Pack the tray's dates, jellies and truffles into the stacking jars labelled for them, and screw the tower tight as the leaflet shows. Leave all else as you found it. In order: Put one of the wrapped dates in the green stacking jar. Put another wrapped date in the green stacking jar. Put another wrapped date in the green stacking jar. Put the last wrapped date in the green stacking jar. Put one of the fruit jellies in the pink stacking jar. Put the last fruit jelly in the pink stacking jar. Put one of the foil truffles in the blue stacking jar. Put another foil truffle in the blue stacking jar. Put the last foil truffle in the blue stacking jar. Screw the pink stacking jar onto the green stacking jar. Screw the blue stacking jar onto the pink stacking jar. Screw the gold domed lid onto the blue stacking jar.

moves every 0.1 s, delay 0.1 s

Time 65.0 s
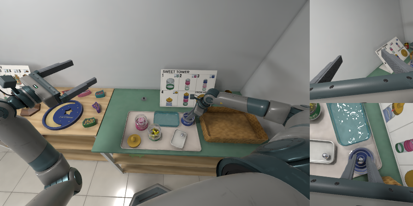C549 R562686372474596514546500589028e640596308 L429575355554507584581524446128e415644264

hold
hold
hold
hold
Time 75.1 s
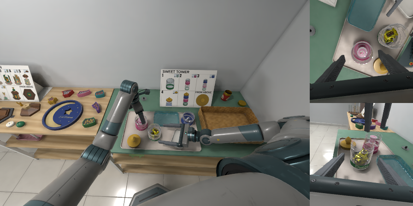C549 R512682339411537527529500596108e638605303 L478670363506600505548501412108e441633285

hold
hold
L500499499
hold
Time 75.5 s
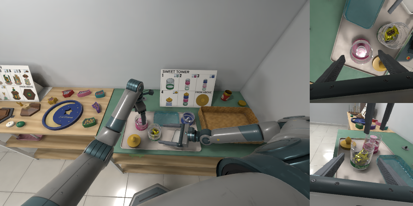C549 R512681339411537527529500596108e638605303 L478671362500600500548500412108e445630288

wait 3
L500498498
hold
hold
L499499498
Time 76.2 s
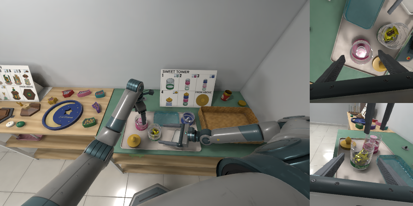C549 R512681339411537527529500596108e638605303 L478671362500600500548500412108e445630288

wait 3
R498498498 L498499498 B500500499
R497498498500499500500 L497499498500499500500 B500500498
R495499498 L495499498 B500500496
R493499499500498500500 L493499498 B500500494
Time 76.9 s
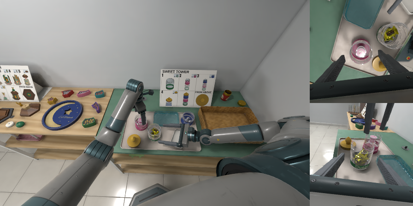C549 R512681339411537527529500596108e638605303 L478671362500600500548500412108e445630288

R492499499 L491499497500498500500 B500500492
R491499499500498500500 L489499496 B500500491
R489499498500498500500 L487499495500497500500 B500500490
R488499498500497500500 L486499495500497500500 B500500489
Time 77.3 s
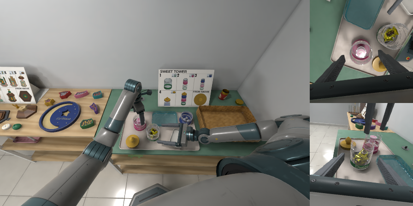C549 R509681339410537524526500596108e636606305 L475671361500600500550500413108e443631287

R486498498501497500500 L484499495500497500500 B500500487
R485498499500497500500 L482499495500497500500e486501498 B500500486
R483499498500496500500 L480499494500496501500e482501498 B500500484
R482498499500496500500 L479499494500496500500e478500498 B500500483
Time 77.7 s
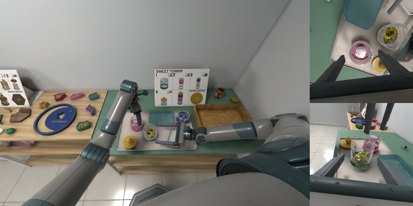C549 R505681339410537521523500597108e633608308 L469671360500600500553500415108e438633286

R481499497500495499500 L479499493500496500500e477500497 B500500482
R480499497500495499500 L477499492500496500500e475499496 B500500481
R478499497500495500500 L476499491500495500500e474499495 B500500480
R478499497500495500500 L475499490500495500500e473500494 B500500479
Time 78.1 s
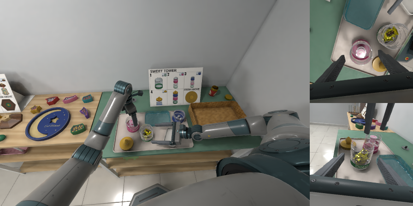C549 R499681338409537517518500598108e630608312 L463671358500600500557500418108e432633284

R477499496500495500500 L474499490500494500500e473500494 B500500478
R476499496500495500500 L473499489500494500500e473500493 B500500477
R476499495501495500500 L473499488500494500500e473499492 B500500476
R475498495501494500500 L472499487500495500500e473499490 B500500476
